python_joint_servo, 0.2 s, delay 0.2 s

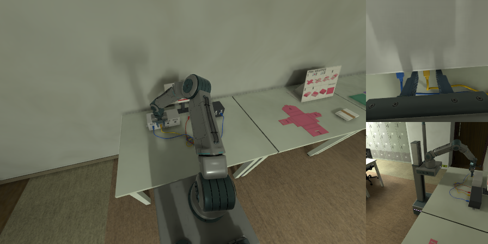R joints 12 60 37 90 -51 42 50, 633 118 71, 9 1 -100, -4 -100 -1, 36. Torso joints 554. Base. Camera -2 128 812, 63 -19 -76, -29 -96 0
arm.servo_j([0.216, 1.045, 0.641, 1.577, -0.888, 0.734, 0.865])
arm.gripper.move(0.036)
torso.move(0.554)
base.move(0.000, 0.000, 0.000)

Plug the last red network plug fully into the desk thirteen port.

arm.servo_j([0.334, 0.905, 0.638, 1.642, -0.861, 0.762, 0.919])
